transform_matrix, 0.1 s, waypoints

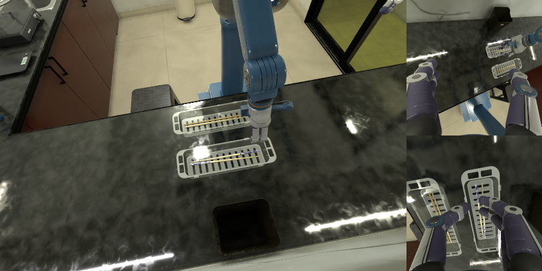R 627 -128 133, 1 7 -100, 99 -11 0, 16, tips 0 -17 146, 12 16 147, -12 16 147. L 573 201 395, 39 -42 -82, -33 -89 30, 126, tips 0 75 145, 12 -74 147, -12 -74 147. Camera 918 -295 668, -50 1 -86, 16 98 -8
right matrix: 0.112 0.994 0.013 0.627 0.991 -0.112 0.069 -0.128 0.070 0.005 -0.998 0.133; gripper: 0.016; thumb: 0.000 -0.017 0.146; index: 0.012 0.016 0.147; middle: -0.012 0.016 0.147
left matrix: 0.860 -0.329 0.391 0.573 -0.151 -0.894 -0.421 0.201 0.488 0.303 -0.818 0.395; gripper: 0.126; thumb: 0.000 0.075 0.145; index: 0.012 -0.074 0.147; middle: -0.012 -0.074 0.147

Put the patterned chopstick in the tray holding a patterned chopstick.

right matrix: 0.112 0.994 0.006 0.605 0.991 -0.112 0.069 -0.123 0.069 -0.002 -0.998 0.163; thumb: 0.000 -0.016 0.146; index: 0.012 0.017 0.147; middle: -0.012 0.015 0.147
left matrix: 0.859 -0.328 0.393 0.573 -0.149 -0.895 -0.421 0.201 0.490 0.303 -0.818 0.395
